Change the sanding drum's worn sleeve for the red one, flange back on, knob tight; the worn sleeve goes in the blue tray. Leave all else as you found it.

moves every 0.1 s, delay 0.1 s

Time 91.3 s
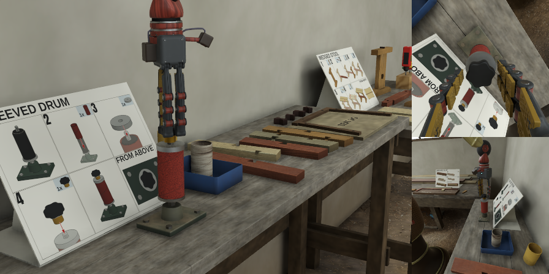C514 R483560532500600500545500411057e567431509

R502498500500443501500
R502498500500442500500
R501498500500442500500
R501499500500442500500
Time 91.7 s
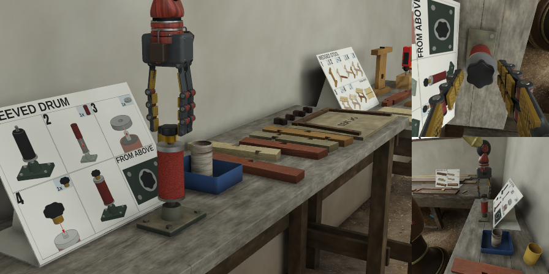C514 R483559532500600500595500470057e567431509

R501498500500443501500
R502498500500454501500
R502498500500476501500
R502498500500493500500
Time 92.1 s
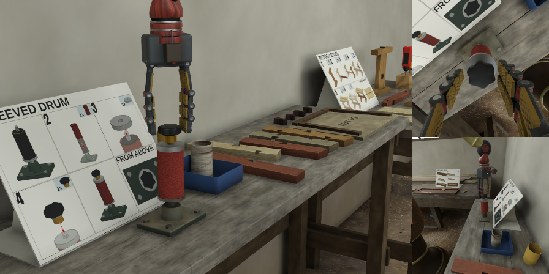C514 R483559532500600500590500544057e567431509

hold
R501498500500500500475
hold
R502498500
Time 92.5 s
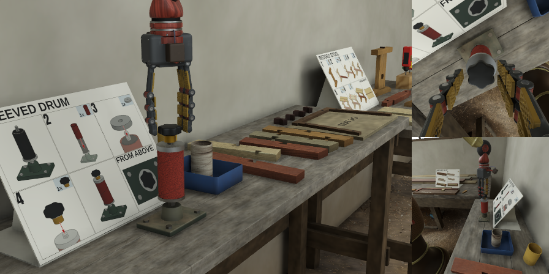C514 R483560532500600500587500550057e567431509

hold
hold
hold
hold
hold
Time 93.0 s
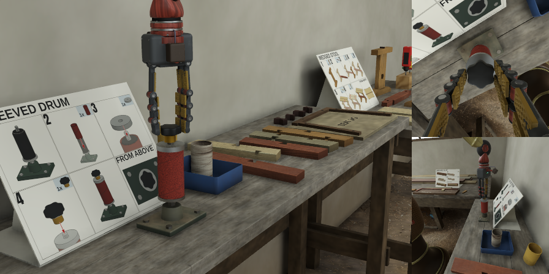C514 R483559532500600500587500549046e567431509

hold
hold
R501498500500512500500
R501498500500534500500
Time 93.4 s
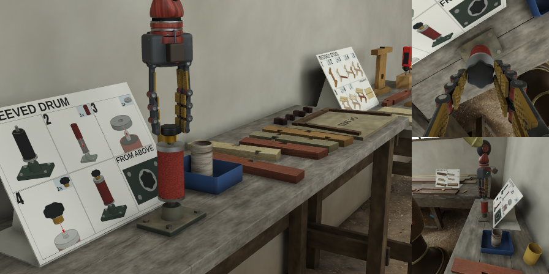C514 R483559532500600500587500549045e567431509

R501498500500551500500
R501498500500557500500
R501498500500558500500
R501498500500558500500
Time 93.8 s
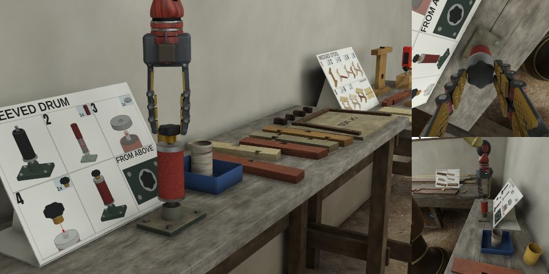C514 R483559533500600500600500492045e567431509

R501498500500558500500
R501498500500557500500
R501498500500558500500
R501498500500558500500
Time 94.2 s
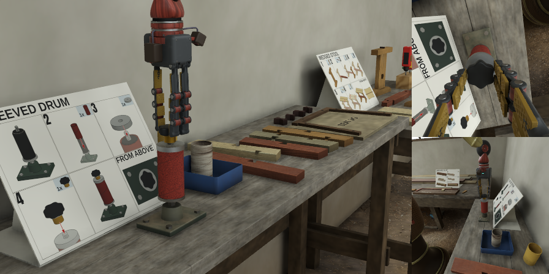C514 R483560533500600500564500423045e567431509

R501498500499558500500
R501498500499558500500
R501498500500558500500
R501498500499558500500
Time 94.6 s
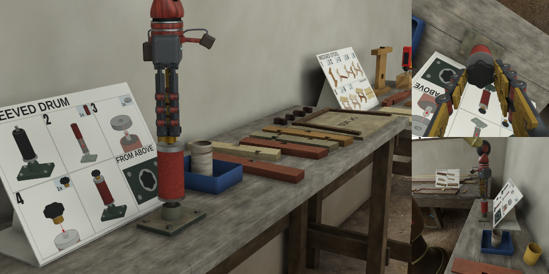C514 R483560533500600500488500401045e567431509

R501498500499557500500
R501498500500557500500
R501498500500558501500
R501498500500558501500
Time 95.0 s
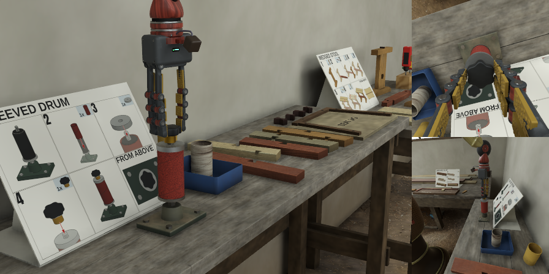C514 R483560533500600500421500439045e567431509

R501498500500558500500
R501498500500558500500
R501498500500558500500
R501498500500558500500
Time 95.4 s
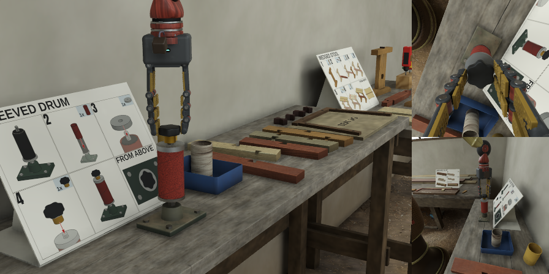C514 R483560533500600500401500516045e567431509

R501498500500558500500
R501498500500558500500
R501498500500558500500
R501498500500558500500
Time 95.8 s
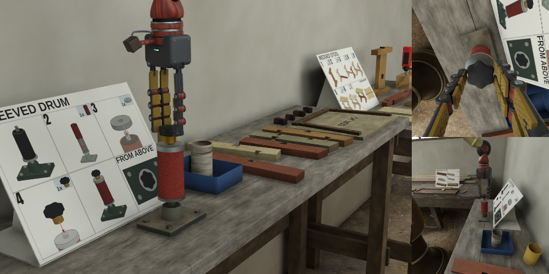C514 R483560532500600500443500582045e567431509

R501498500500546500500
R501498500500524500500
R501498500500507500500
hold
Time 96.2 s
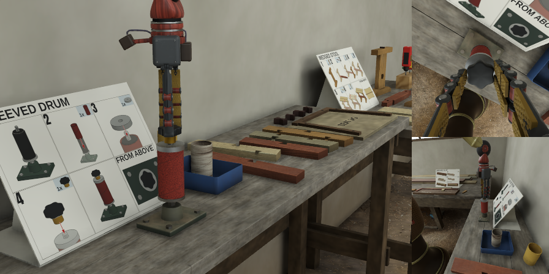C514 R483560532500600500501500600045e567431509

hold
R501498500500500500512
hold
hold
hold
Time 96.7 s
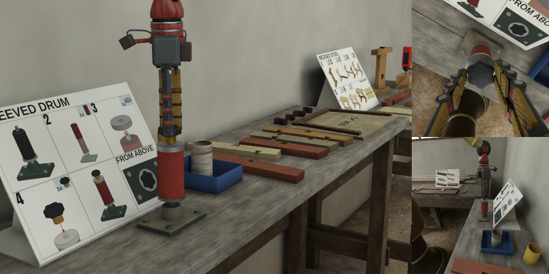C514 R483560532500600500502500600045e567431509

R502498500500499500500
hold
R502498500500496500500
R502498500500478500500
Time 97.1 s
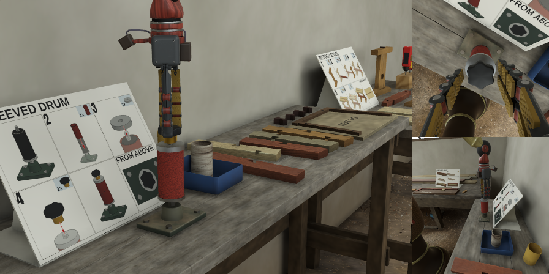C514 R483560532500600500501500600057e567431509

R501499500500457500500
R502498500500445500500
R502498500500442500500
R502498500500442501500
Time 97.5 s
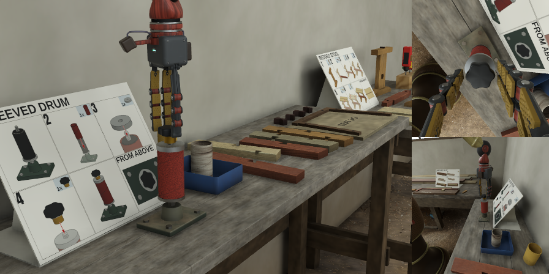C514 R483560532500600500445500584057e567431509

R502498500500442501500
R502498501500443500500
R501498501500442500500
R501499500500442500500
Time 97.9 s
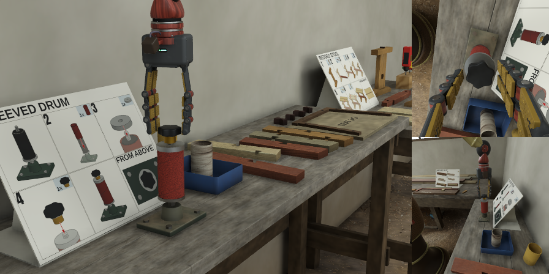C514 R483560533500600500402500519057e567431509

R501498500500442500500
R502498500500443500500
R502497500500443500500
R502498500500442500500
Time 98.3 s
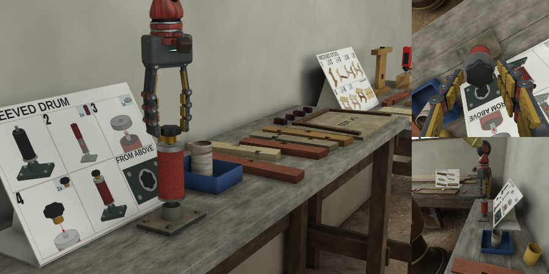C514 R483560533500600500419500442057e567431509

R501498500500442500500
R501498500500442500500
R501498500500443501500
R502498500500443501500
